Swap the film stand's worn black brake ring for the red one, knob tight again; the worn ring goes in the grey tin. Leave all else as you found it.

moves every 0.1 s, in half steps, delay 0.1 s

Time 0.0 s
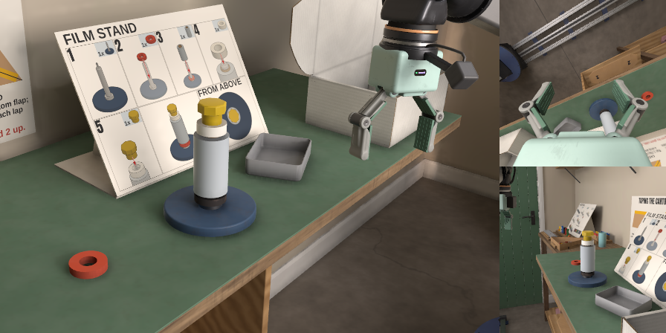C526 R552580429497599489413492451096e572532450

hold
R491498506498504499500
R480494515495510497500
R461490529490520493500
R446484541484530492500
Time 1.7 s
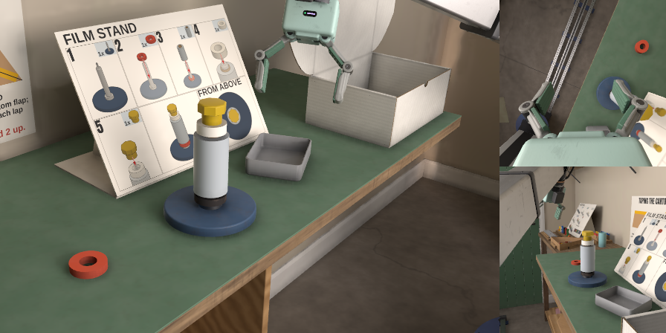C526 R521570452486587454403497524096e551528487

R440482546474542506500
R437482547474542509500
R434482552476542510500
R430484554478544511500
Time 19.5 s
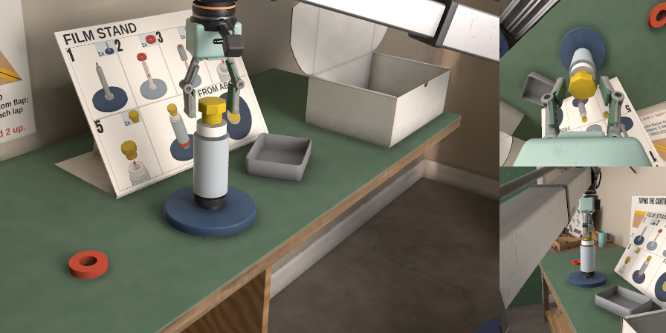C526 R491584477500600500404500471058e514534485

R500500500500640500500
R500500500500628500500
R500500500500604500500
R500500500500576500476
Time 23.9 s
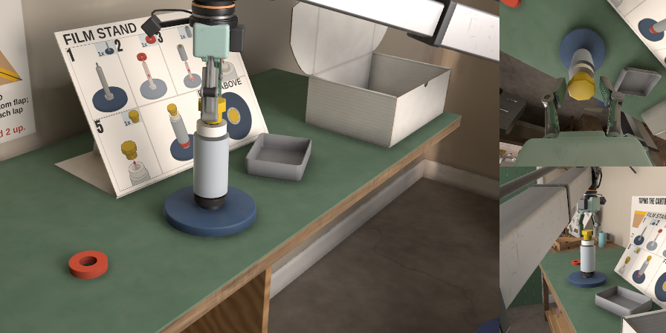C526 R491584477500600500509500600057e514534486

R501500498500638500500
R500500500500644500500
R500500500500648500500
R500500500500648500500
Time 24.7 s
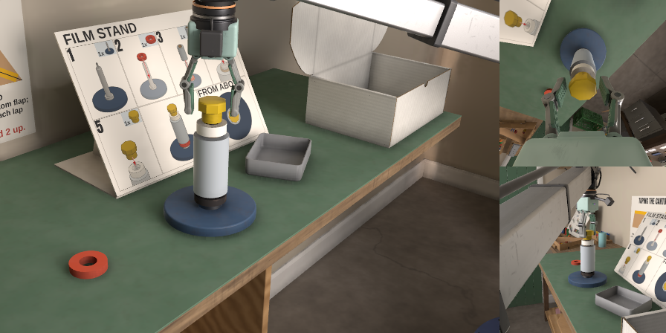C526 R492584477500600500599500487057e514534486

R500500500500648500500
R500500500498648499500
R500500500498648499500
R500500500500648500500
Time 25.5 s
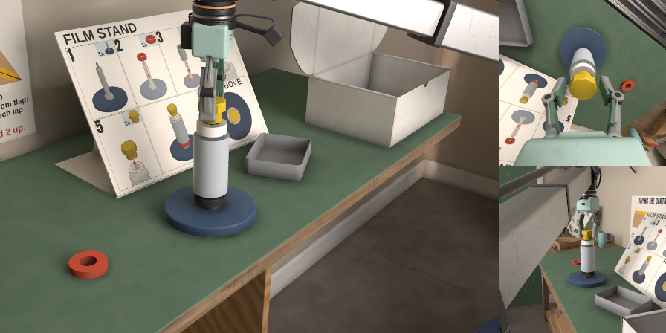C526 R492584477500600500477500403057e514534485

R500500500500648500500
R500500500500648500500
R500500500500648500500
R500500500500648500500
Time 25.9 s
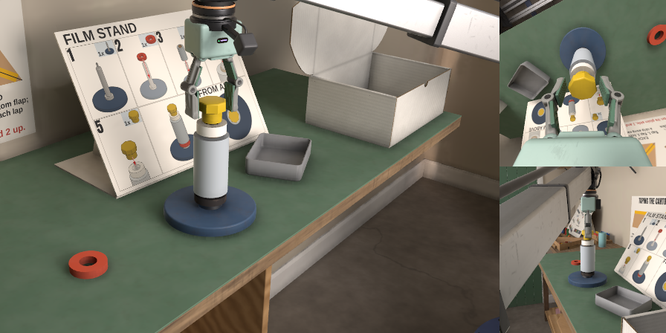C526 R491584477500600500408500461057e514534485

R500500500500646500500
R500500500500640500500
R500500500500630500500
R500500500499604502500
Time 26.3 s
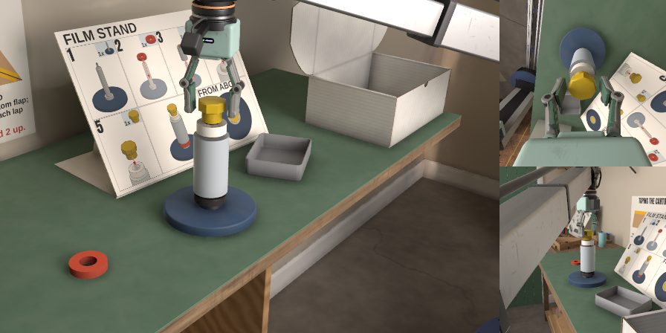C526 R491584477500600500405500531057e514534485

R500500500499576502476
R500498500500540500500
R500496500500506500500
R500498500500468500500
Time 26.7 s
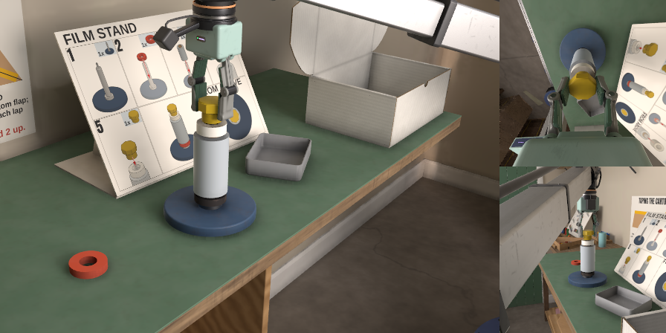C526 R492584477500600500425500566044e514534485

R500498500500434500500
R500498500500400500500
R499498502500374500500
R499498502500360500500
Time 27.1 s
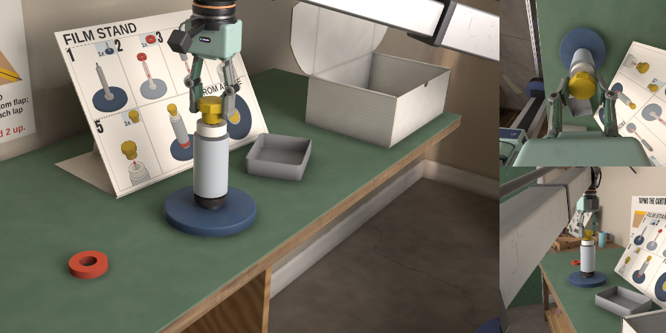C526 R492584477500600500406500533043e514534485

R500498500500354500500
R500498500500352500500
R500498500500352500500
R500498500500352500500
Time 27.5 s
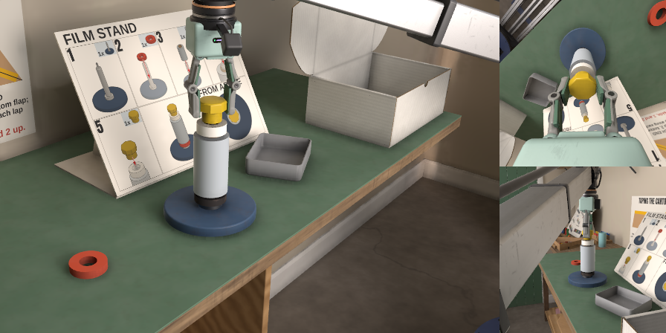C526 R492584477500600500417500445043e514534486

R500498500500352500500
R500498500500352500500
R500498500500352500500
R500498500500352500500
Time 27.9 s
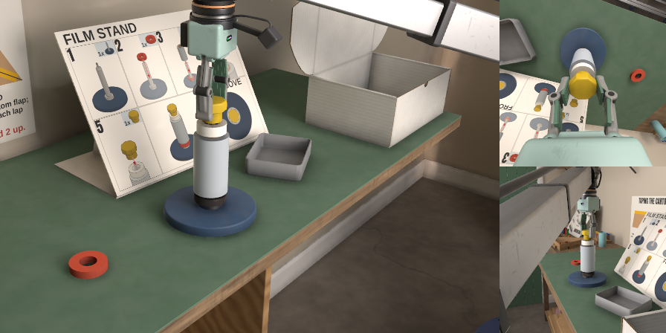C526 R491584477500600500475500403043e514534485

R500498500500352500500
R500498500500352500500
R499498502500352500500
R499498502500352500500
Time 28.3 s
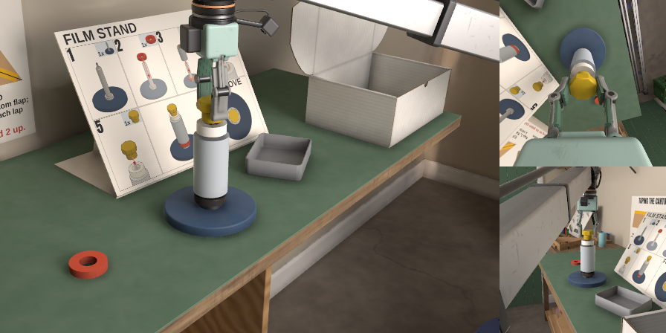C526 R491584476500600500555500416043e514534485

R499498502500352500500
R499498502500352500500
R499500502500352500500
R499500502500352500500
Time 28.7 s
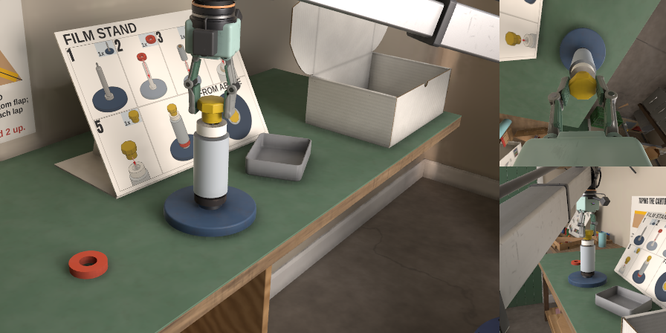C526 R492584476500600500599500485043e514534485

R499500502500352500500
R499500502500352500500
R499500502500352500500
R499500502500352500500
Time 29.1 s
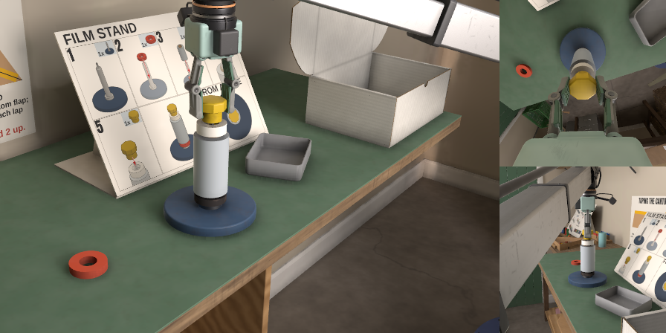C526 R492584476500600500578500563043e514534485

R499500502500356500500
R499500502500376500500
R499500502500404500500
R499500502500440500500
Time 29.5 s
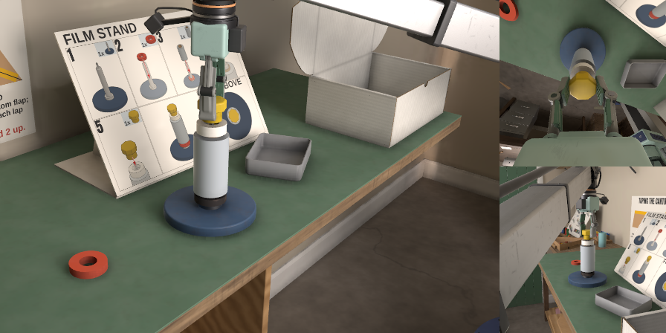C526 R492584477500600500506500600043e514533485

hold
hold
hold
hold
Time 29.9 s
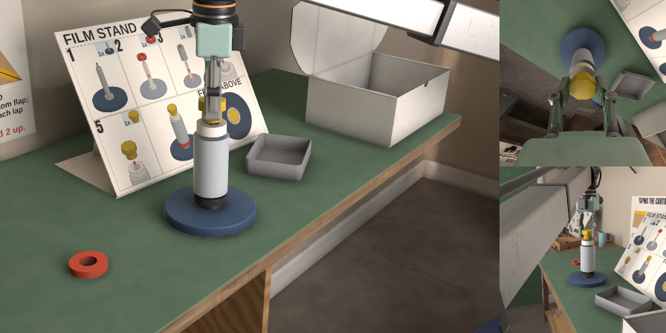C526 R492584477500600500492500600043e514533485

R499500502500508500515
R499500502500520500500
R499500502500544500500
R500500500500568500500
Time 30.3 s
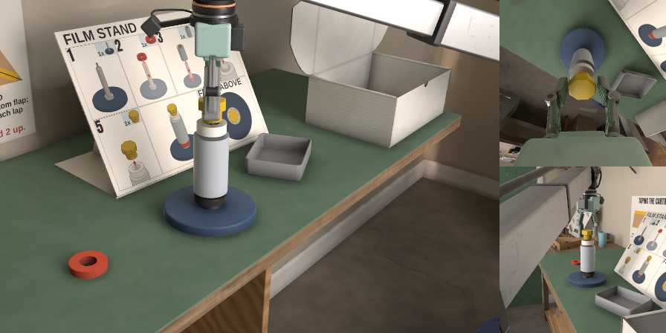C526 R491584477500600500498500600058e514533486

R501500498500600500500
R501500498500624500500
R500500500500640500500
R500500500500644500500
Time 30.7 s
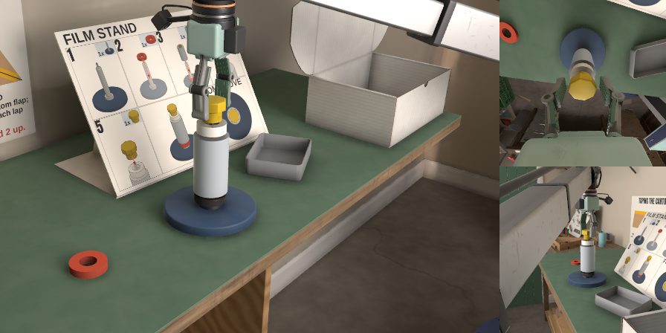C526 R492584477500600500560500580058e514533485

R500500500500646500500
R500500500500648500500
R500500500500648500500
R500500500500648500500
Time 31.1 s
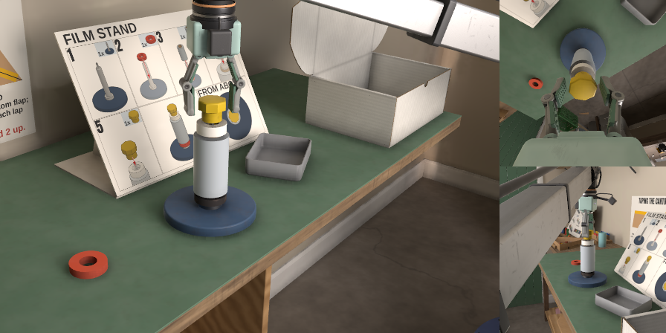C526 R492584477500600500598500520058e514533485

R500500500500648500500
R500500500500648500500
R500500500500648500500
R500500500500648500500
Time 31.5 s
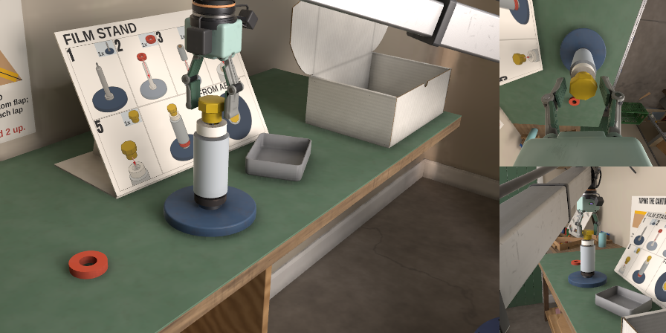C526 R492584477500600500574500432058e514533485

R500500500500648500500
R500500500500648500500
R500500500500648500500
R500500500500644500500
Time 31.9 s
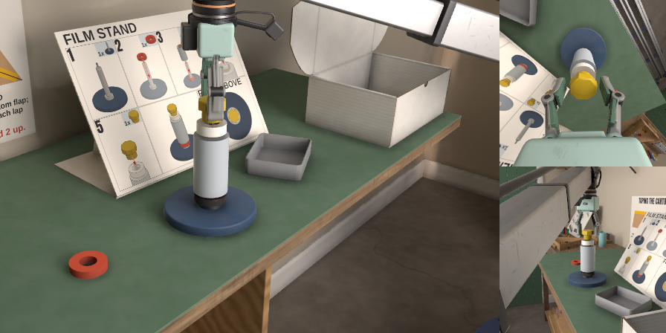C526 R492584477500600500499500400058e514533485

R500500500500622500500
R500500500499596502500
R500500500499572502500
R500500500500554500476
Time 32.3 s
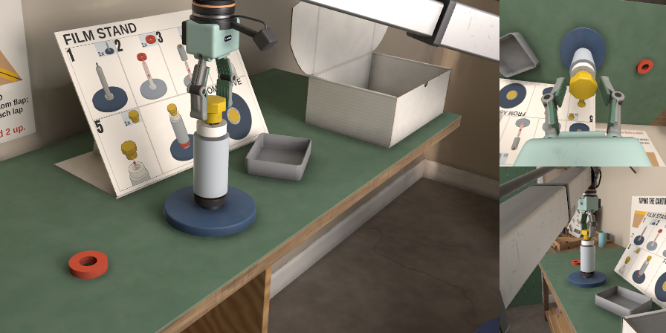C526 R491584477500600500445500416058e514533485

R500500500500530500500
R500498500500502500500
R500498500500460500500
R500498500500422500500
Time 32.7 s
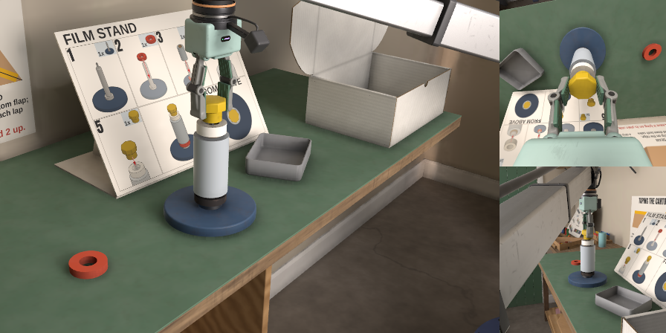C526 R491584477500600500436500423043e514533485

R500500500500390500500
R500500500500370500500
R500500500500358500500
R500500500500354500500
